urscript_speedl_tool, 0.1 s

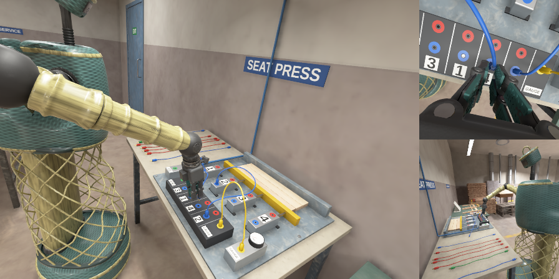R 6 521 686, 18 98 11, 53 0 -85, 14. Base. Camera 649, 5 38 92, 99 -12 0

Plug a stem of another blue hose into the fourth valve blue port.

speedl(in_tool([-0.003, 0.003, 0.013, -0.03, 0.07, -0.01]), a=5)
rq_move(255)
set_base([0.000, 0.000, 0.00])
